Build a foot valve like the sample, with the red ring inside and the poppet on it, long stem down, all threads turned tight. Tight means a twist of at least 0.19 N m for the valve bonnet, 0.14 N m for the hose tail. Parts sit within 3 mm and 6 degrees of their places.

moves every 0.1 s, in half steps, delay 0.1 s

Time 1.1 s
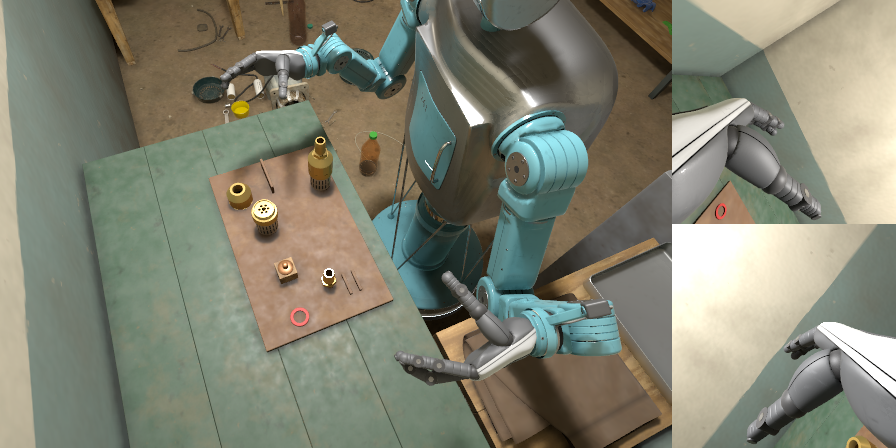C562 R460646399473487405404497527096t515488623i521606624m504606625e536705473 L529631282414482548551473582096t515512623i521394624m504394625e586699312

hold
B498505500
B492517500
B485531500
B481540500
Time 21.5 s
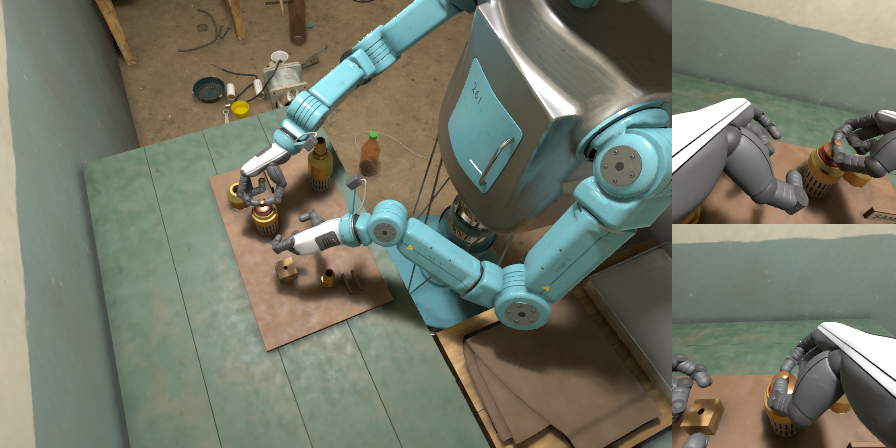C562 R461693359502573432400497493002t518534606i518556608m506545562e525669454 L476692347443559557571500571031t516485608i516421609m506457574e585681306

Re501502498
hold
hold
hold
Rt500502500i501496498
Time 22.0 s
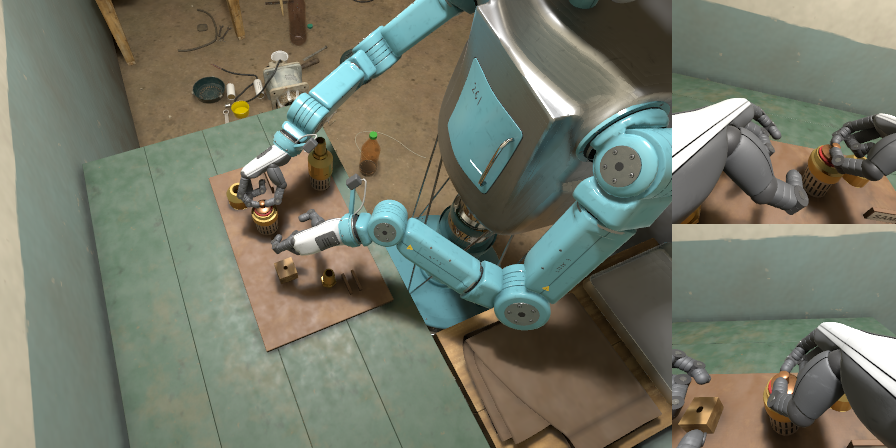C562 R461694359502573432400497493002t518534606i518556608m506545562e525670454 L476692347443559557571500571031t516485608i516421609m506457574e585681306

Rt499500500i500499500
Rt500499500i500501500
R500500500t500498500i500502500
Rt501497500i500502499
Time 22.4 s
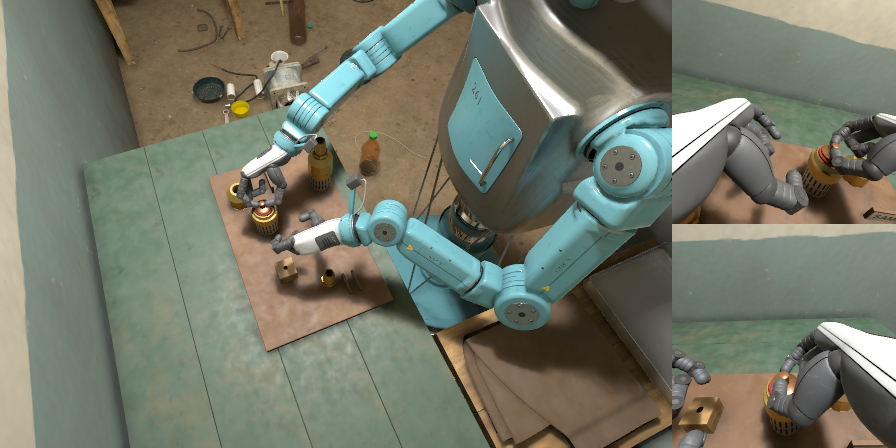C562 R461694359502573432400497493004t517533607i518558609m506545562e525669454 L476692347443559557571500571031t516485608i516421609m506457574e585681306

Rt500497500i499503499
Rt500492501i499510500m500499504
Rt499494500i499509500m500499506
Rt499497500m500501507
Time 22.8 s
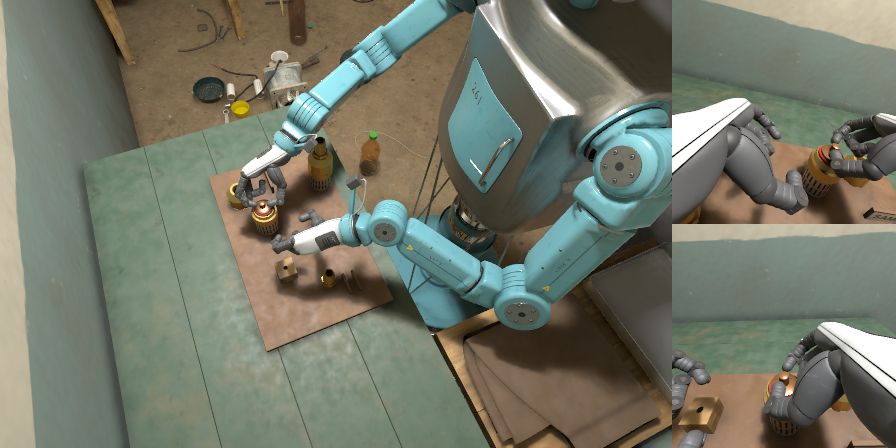C562 R461694359502573432400497493013t517526607i518565608m506544565e525669454 L476692347443559557571500571031t516485608i516421609m506457574e585681306

Rt500500499m500500506
Rm500500505
Rm500499504
R499492502502498501500
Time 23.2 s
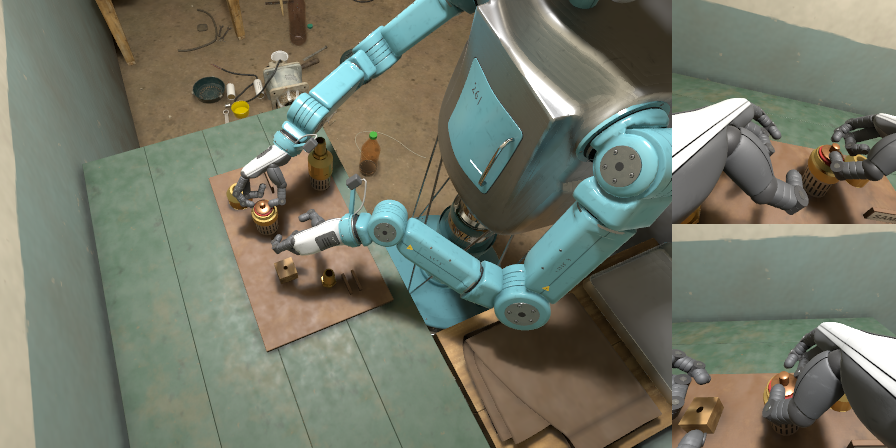C562 R461694359502573432400497493016t517525606i517568608m506544572e525670454 L476692347443559557571500571031t516485608i516421609m506457574e585681306

R498480508
R491470514508488500500
R485470522518474502500
R472480529530456505500
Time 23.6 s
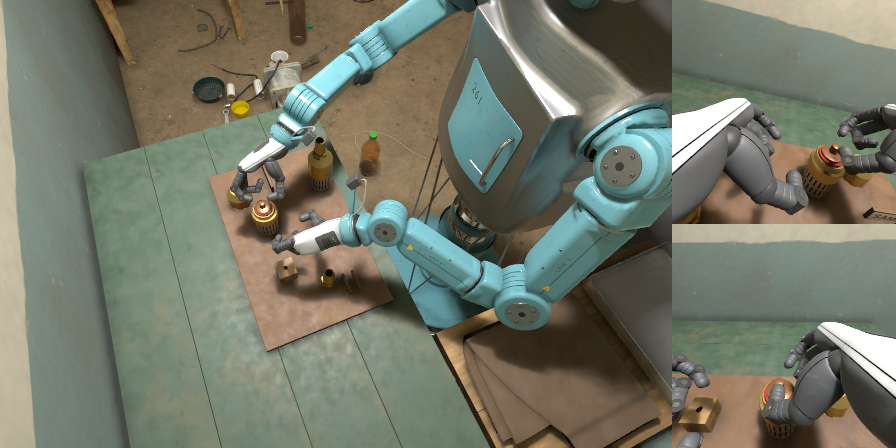C562 R460690361506576435401496487016t517525606i517568608m506543574e522667456 L476692347443559557571500571031t516485608i516421609m506457574e585681306

R463494532541438511500
R458500535545428518500
R459502538545426524500
R462504536541426530500
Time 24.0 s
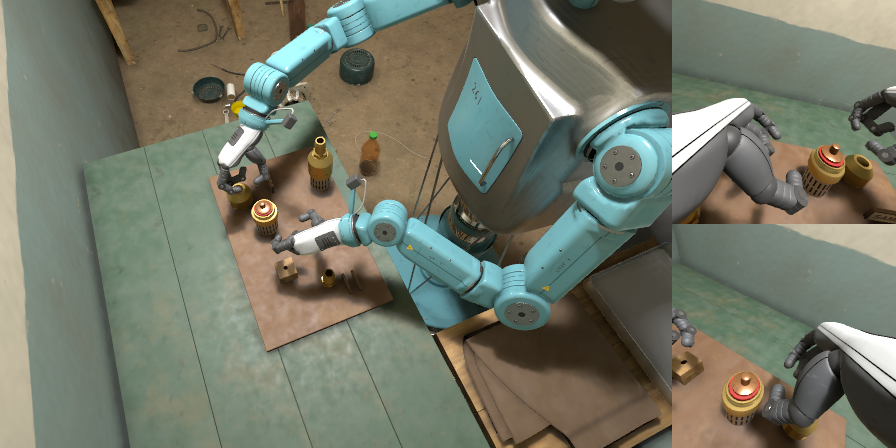C562 R452690369519592466417497445016t517525606i517568608m506543574e509651458 L476692347443559557571500571031t516485608i516421609m506457574e585681306

R464506535537426535500
R472516529529436534500
R480530523521452527500
R487536515512470516500
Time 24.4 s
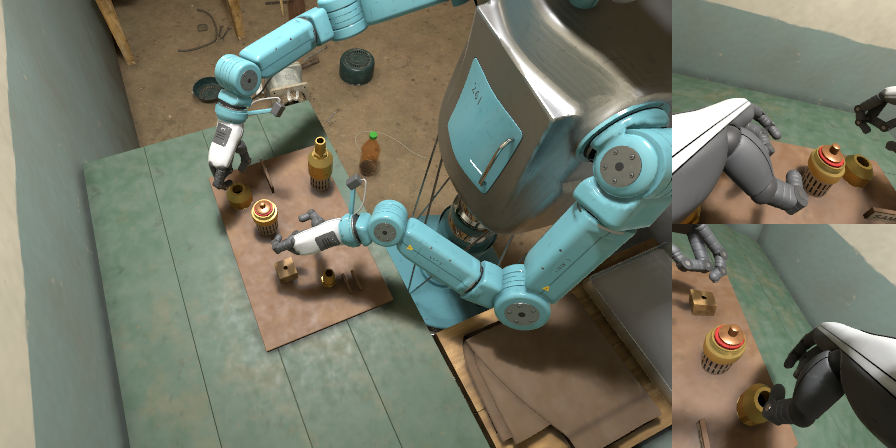C562 R445692377505600496453499412016t517525606i517568608m506543574e503642452 L476692347443559557571500571031t516485608i516421609m506457574e585681306

R494530506506486508500
R499522502
hold
hold
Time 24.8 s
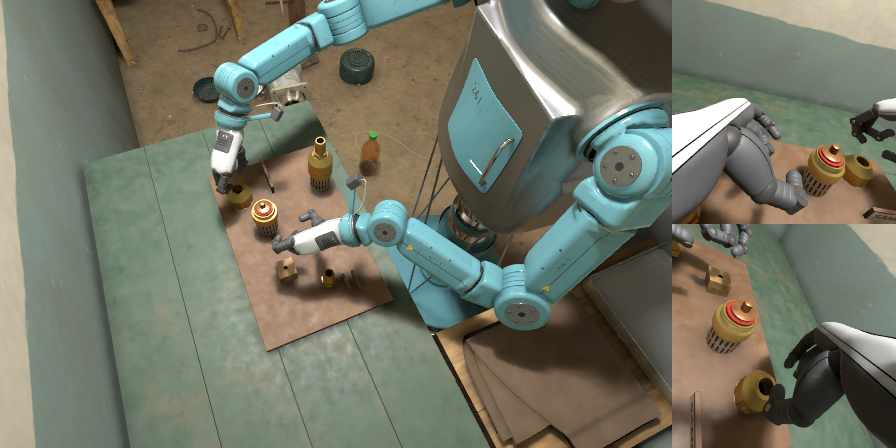C562 R444698379500600500462500408016t517525606i517568608m506543574e504643449 L476692347443559557571500571031t516485608i516421609m506457574e585681306

hold
Rt500500501i500501502m500500501
Rt501494509i500509511m499501512
Rt500481517i501523517m498511532
Rt501471516i504531513m499539546
Rt498471507i506523505m501559537
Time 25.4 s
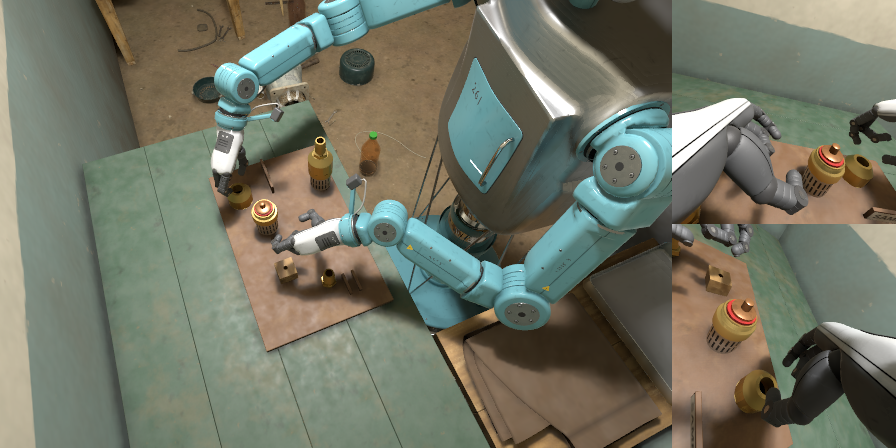C562 R444698379500600500461500408029t518518616i517580620m506544589e504644449 L476692347443559557571500571031t516485608i516421609m506457574e585681306

Ri506510500m502544517
Rt497491498i503505499m502526502
Rm501511499
Rm500507500
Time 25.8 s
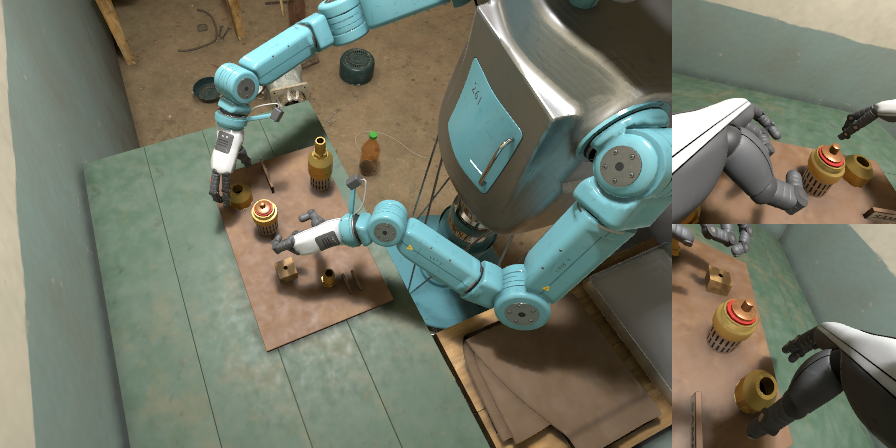C562 R444698379500600500461500408096t516490624i523603625m506599625e504644449 L476692347443559557571500571031t516485608i516421609m506457574e585681306

Rt500499500
Li500499501
Lt501503506i500495508m500499508
Lt502511513i501485514m499492528
Lt499520514i503478512m498465545
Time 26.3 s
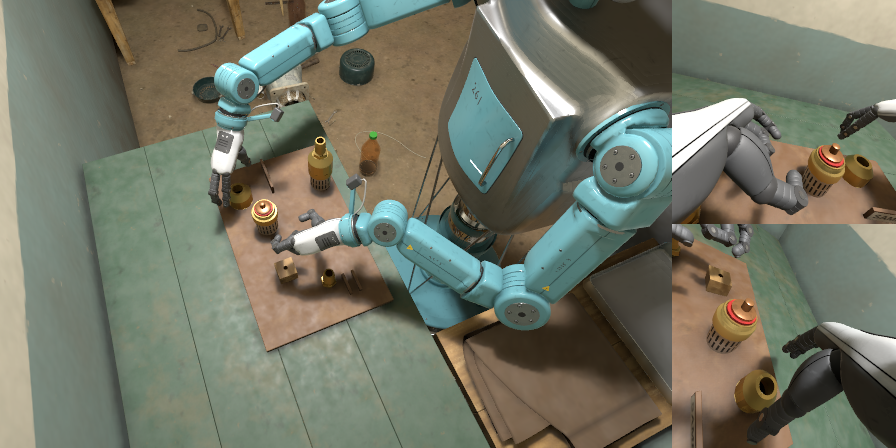C562 R444698379500600500461500408096t515488623i523604625m506606625e504644449 L476692347443559557571500571033t516486610i516419612m506457576e585681306

Lt497521508i505482506m498443539
Lt499515502i503493502m499446521
Li503497501m500472504
Lt501503500m500488500
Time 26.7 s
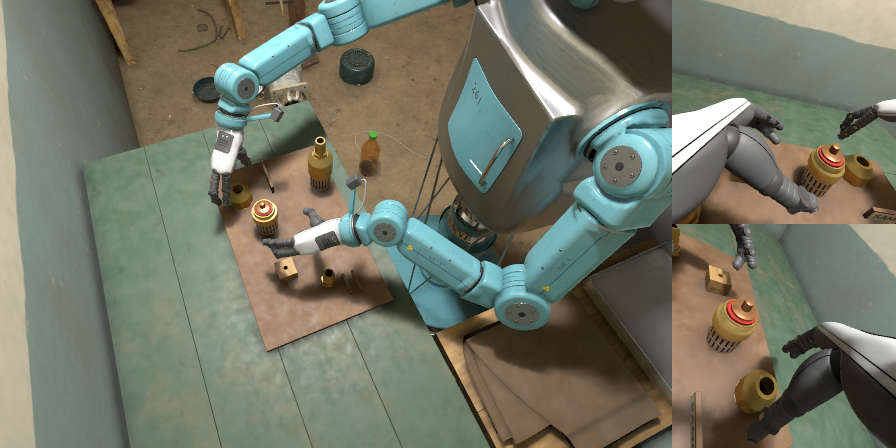C562 R444698379500600500461500408096t515488623i523604625m506606625e504644449 L476692347443559557571500571093t515509623i520396624m504405625e585681306

hold
Lm500497500
hold
R500504500t500505501i500497500m500497500 L497502501t499493502i500503501m500503500
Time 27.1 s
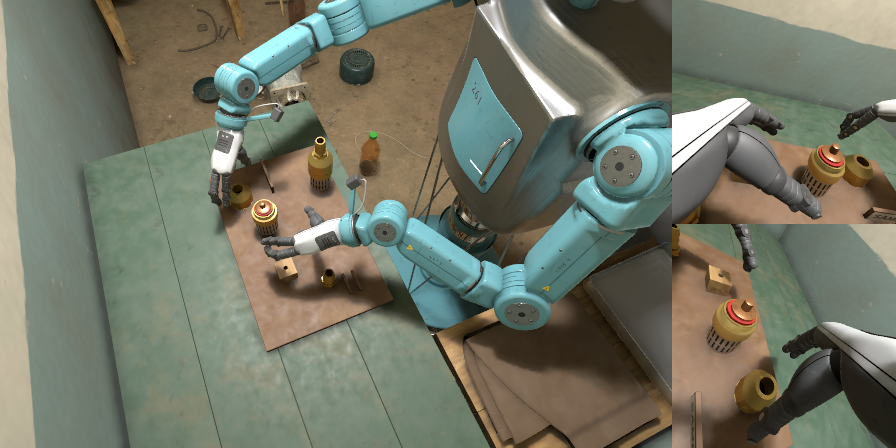C562 R444698379500600500461500408096t515488623i523604625m506606625e504644449 L476692347443559557571500571096t516512623i521396625m504394625e585681306

R501516498t500510501i500491500m500491500 L492508506t499487501i500509500m500509500
R499530497t500513501i501490500m500488500 L485518514t500486501i500511500m500512500
R498544499t500512501i501493499m500488500 L475530526t500490500i500510500m500512500e482502524
R500550500m500495500 L467540534t500493500i500504500m500512500e475500534
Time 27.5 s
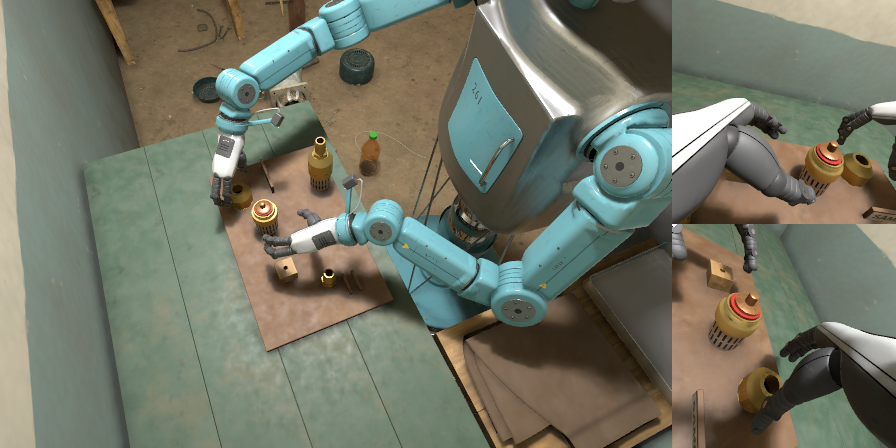C562 R443702379500600500461500408082t515498624i524593626m506596625e504645448 L474694349443559557571500571078t515498625i521407625m504404625e584681308

R500540500i500496500m500495500 L461546538t500497500i500505500m500505500e472500544
R500524500t500501498m500496500 L463548539t500497500m500504500e473500548
Rt500503500i499493500m500493499 L466544535i500503500m500502500e474500544
Rt500499500i500499500m500498500 L472536529t500493500i500503500m500504500e476498537
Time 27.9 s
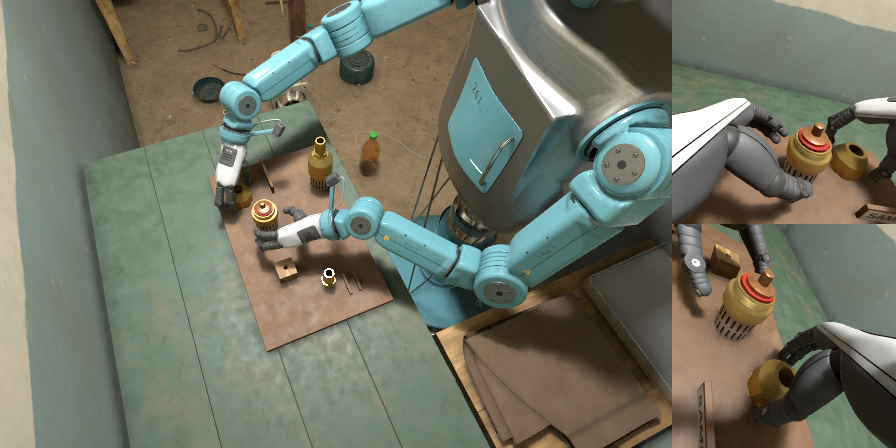C562 R444710379500600500461500408070t515505625i524589626m506589625e506647445 L466704356443559557571500571066t515494625i521412625m504412625e578681316

Rt500506500i500497500m500497500 L481524519t500500499i500501500m500501500
Rt500500499i500502500m500502501 L488512511t500495500i500505500m500503500
L494506505t500503500i500499500m500499500
Rm500502500 Lt500502500i500499500
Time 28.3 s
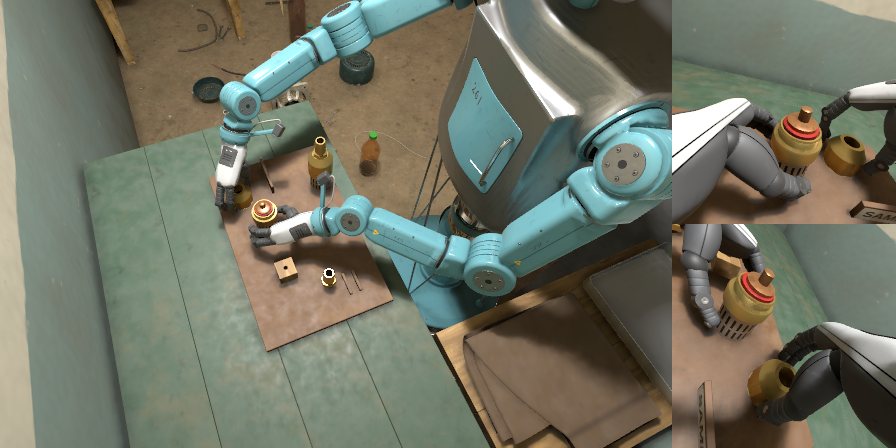C562 R444710379500600500461500408065t515507624i524587626m506587626e506648445 L462708360443559557571500571059t515490625i521416626m504415625e574680322

hold
hold
Rt500505500i500497500m500497500 Lt500497500i500503500m500504500
Rt500507500i500492500m500491500 Lt500491500i500508500m500509500
Ri500490500m500489500 Lt500488500i500512500m500512500
